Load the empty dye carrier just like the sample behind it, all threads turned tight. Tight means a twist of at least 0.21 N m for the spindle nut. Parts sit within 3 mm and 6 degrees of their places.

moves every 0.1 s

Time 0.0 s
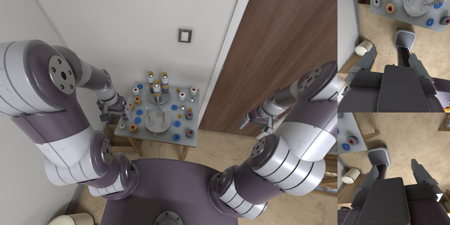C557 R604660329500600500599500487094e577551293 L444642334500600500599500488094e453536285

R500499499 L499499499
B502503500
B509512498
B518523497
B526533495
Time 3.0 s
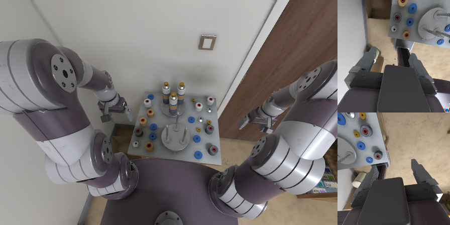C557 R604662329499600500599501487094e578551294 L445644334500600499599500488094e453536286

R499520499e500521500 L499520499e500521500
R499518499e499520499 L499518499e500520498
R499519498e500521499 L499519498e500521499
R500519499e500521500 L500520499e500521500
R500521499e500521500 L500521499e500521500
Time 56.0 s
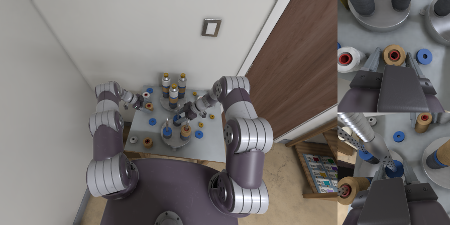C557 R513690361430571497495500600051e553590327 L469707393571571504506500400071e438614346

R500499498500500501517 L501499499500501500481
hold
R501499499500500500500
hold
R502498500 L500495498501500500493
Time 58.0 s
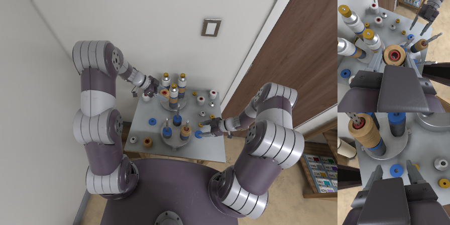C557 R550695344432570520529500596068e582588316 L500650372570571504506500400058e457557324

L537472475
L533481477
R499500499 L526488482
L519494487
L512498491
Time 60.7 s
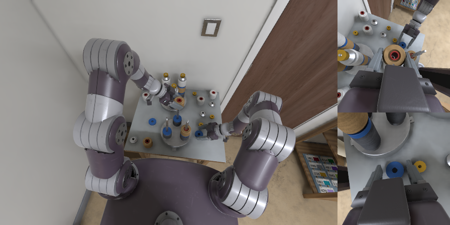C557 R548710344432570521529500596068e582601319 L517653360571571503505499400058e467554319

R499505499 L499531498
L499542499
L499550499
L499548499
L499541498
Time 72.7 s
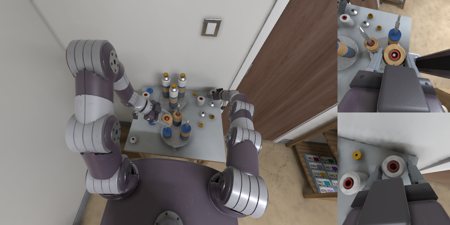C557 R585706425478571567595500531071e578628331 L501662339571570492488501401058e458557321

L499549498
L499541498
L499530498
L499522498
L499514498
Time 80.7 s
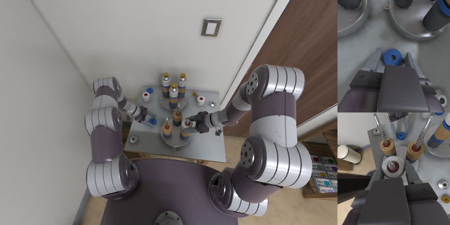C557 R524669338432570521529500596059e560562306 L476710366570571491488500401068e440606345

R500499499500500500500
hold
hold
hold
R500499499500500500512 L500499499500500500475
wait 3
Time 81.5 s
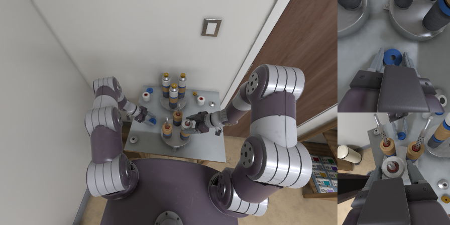C557 R524669338432570521529500596071e560562306 L476710366570571491488500401052e440606345

R502500499 L501496499
R504500498 L501490498
R507500497 L501482498
R513500495 L503471497
R520500494 L505461495
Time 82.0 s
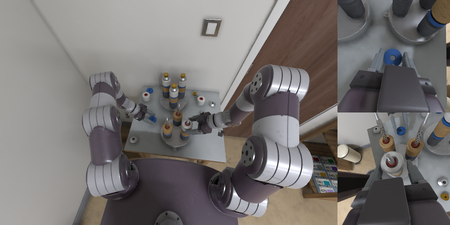C557 R528669336432570521529500596071e563563306 L477701365570571492488500401052e441598344

R528502495 L508453492
R535505499 L510448489
R540509507 L512446487
R540514516 L514447485
R534519525 L516448483
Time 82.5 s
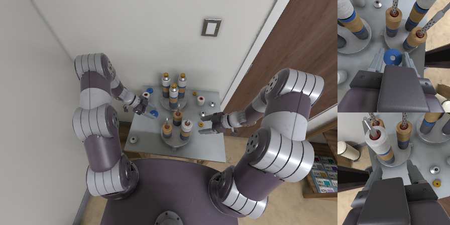C557 R547674341432570521529500596071e576567308 L482674360570571492488501401052e445574335

R526521533 L517449482
R519521538 L518450481
R514521541500501499500 L520452478
R510521542 L522454475
R509521543 L523460474
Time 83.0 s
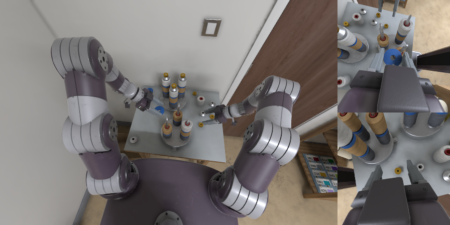C557 R556686361432570520529501596071e581583318 L493649348570571492488500401052e453552317

R509521544 L523471475
R509519542 L521484478
R509516536 L516495483
R508511528 L510502488
R507507520 L505503492
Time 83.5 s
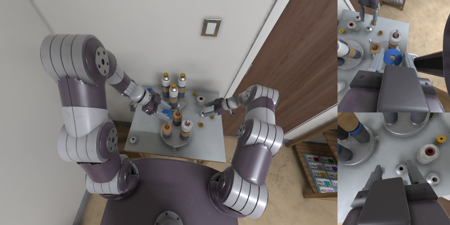C557 R561694380432570520529501596071e582601326 L501645339570571491488500401052e458546307

R506504513 L502502496
R504502507
R501500503500500499500
hold
R499499500
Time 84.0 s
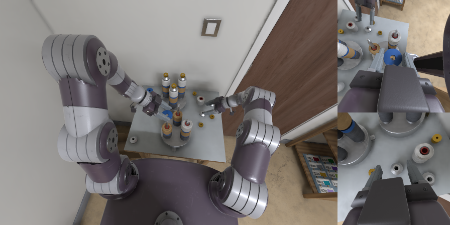C557 R563695383432571520529500596071e583605327 L501645339570571491488500401052e458546307

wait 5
R499498499 L499499498
hold
R499499499
L499500499
hold
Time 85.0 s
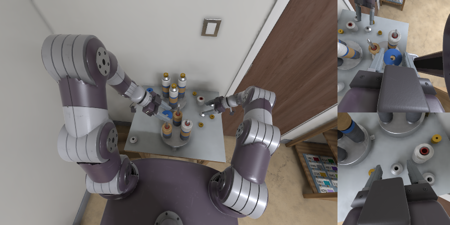C557 R562695383432571520529500596071e582604327 L501645339570571491487500401052e458546307

R498502500500500500491 L499501499
R496510500 L499506498
R495518501 L499511498
R495524502 L499512499
R495525502 L499512499
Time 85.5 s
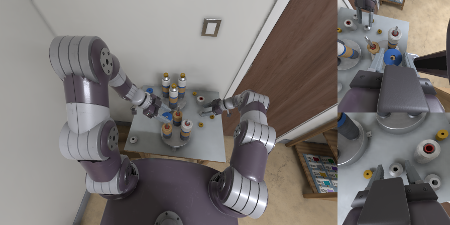C557 R561704384432571520529501596062e582611328 L501650338570571491487500401052e458548310

R496520500 L499514499
R497514499 L499519499
R499507499 L500525499
R499503500 L499531499
R500501500 L499535499
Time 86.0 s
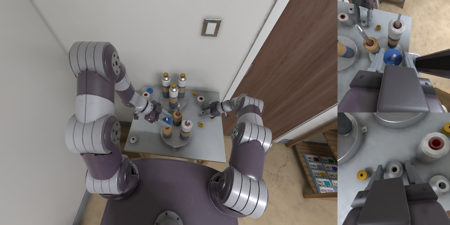C557 R560710385432571520529501596062e581618329 L501663339570571491487500401052e458556319

L499533498
L499527499
L499518499
L500510498
L500505498
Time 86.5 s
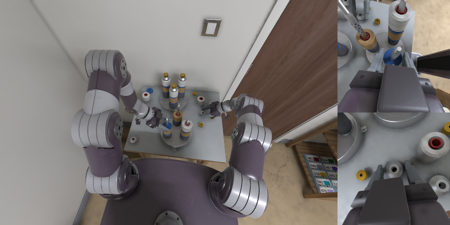C557 R560710384432571520529500596062e581619329 L501674338570571491488500401052e459566327

L499502499
hold
R499499499
hold
L499499499500500500500
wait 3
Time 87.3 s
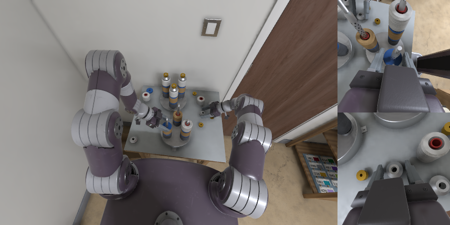C557 R560710384432571520529500596062e581619329 L501674338570571491488500401052e459566327

R499499499501500500475 L500499499500500500516
hold
hold
R500499499
R500497499 L499500499
R499491498 L497499499
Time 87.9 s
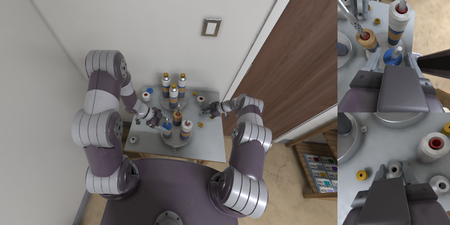C557 R560710384432571521529500596047e581618329 L501674338570571491488500401068e459566328

R498483498 L494497500
R497473495 L488495503
R494463492 L483495508
R490455487 L478497517500499500500
R486450483 L474500525500498500500
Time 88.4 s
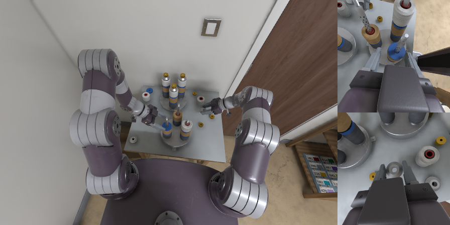C557 R558697382433571522530499595047e580601327 L495673341570571491488500401068e453566328

R484450479 L473503534500496500500
R482452476 L473507540500493500500
R480454474 L475510544501491501500
R479454472 L476512546501490501500
R477456470 L477513546501489500500
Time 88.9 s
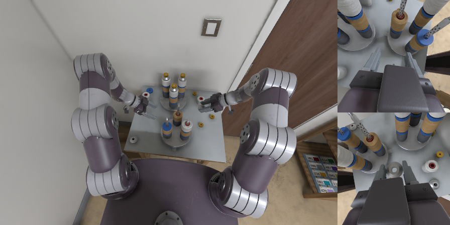C557 R548670369433571522530499595047e573574317 L481677364571571500500499400068e444574334

R476459469 L479513546501488500500
R475461467 L480513547501487501500
R474463466 L479514547501487501500
R473466464 L480514546501488500500
R472470463 L480514547501488500500
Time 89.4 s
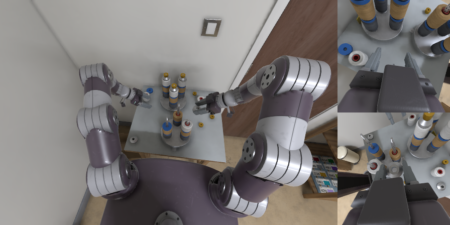C557 R535651352433571522530499595047e563554301 L470685389569571514521499402068e439589341

R475478466 L479513547501488500500
R479486471 L480512546501489501500
R484493478 L483510539501491501500
R489497485 L486508531501493500500
R494499490 L489505523501495500500
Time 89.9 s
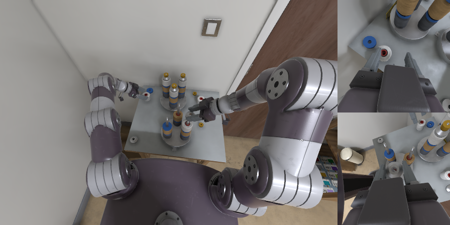C557 R524645339433571521530500596047e557546289 L460691411566571525536499407068e436607345

R497499494 L493503516
L496501509
L499500504501499500500
hold
hold
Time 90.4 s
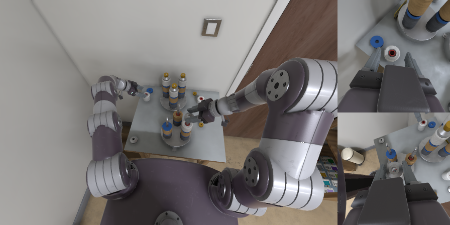C557 R523645338432571521529500596047e557546289 L458693416565571527538500408068e435613346

hold
L500499499
hold
R501499499
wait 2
R501500498 L501500499500500500503
R500505498 L504506500
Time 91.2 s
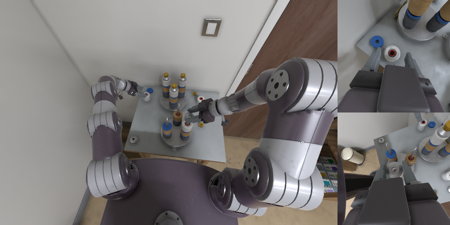C557 R524645338432571521529500596047e557546289 L458693416565571527539500408068e435613346

R500510498 L506515502
R500512499 L507522503
R500512499 L507525502
R500513499 L506521501
R501515499 L504515500501499500500
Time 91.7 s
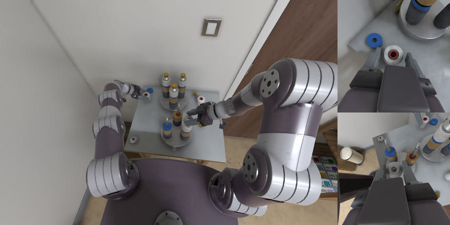C557 R523652338432571521529500596047e557550294 L461704418566571527538499408071e437627345

R501516498 L503509500
R501516498 L502505499
R501512499
R501507499 L500500499
hold
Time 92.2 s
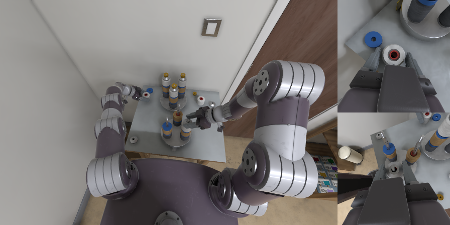C557 R523659338432571521529500596047e558555299 L462707418565571528539500408071e437631344

hold
hold
hold
L501498498
L502497498
hold
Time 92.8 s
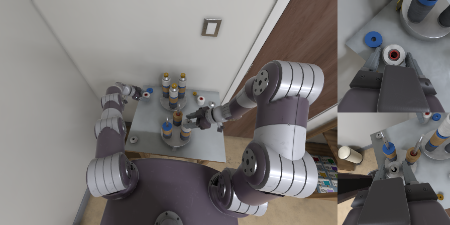C557 R523659338433571521529500596047e559555299 L462707418565570528539500408071e438630345

hold
hold
R500499499500500500515 L500499499500500500481
hold
L501499498
